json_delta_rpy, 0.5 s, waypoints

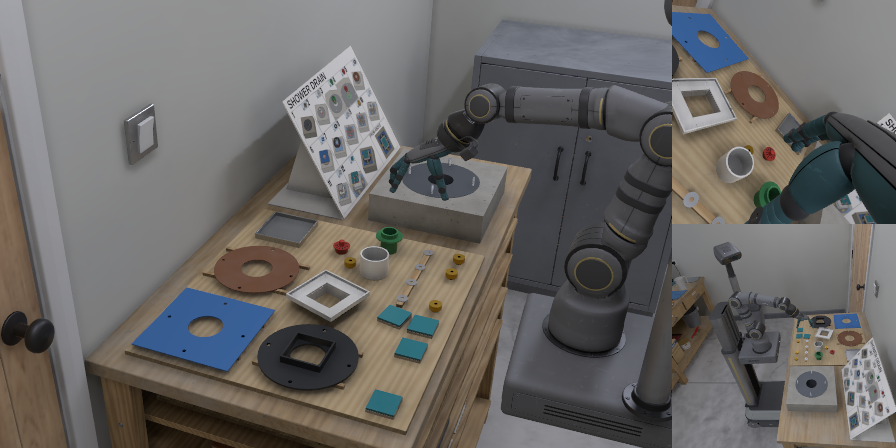R 400 -50 214, 0 0 -100, 100 0 0, 81, tips 13 -10 103, 18 89 104, 3 90 105. Base. Camera 99 1317 947, 28 -82 -50, -94 -33 2

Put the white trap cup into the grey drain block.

{"arm": {"position": {"x": -0.2, "y": 0.0, "z": 0.1}, "rotation": {"roll": -0.1, "pitch": 0.0, "yaw": 0.0}}, "base": {"forward": 15.3, "left": -42.2, "turn_left": -0.9}}
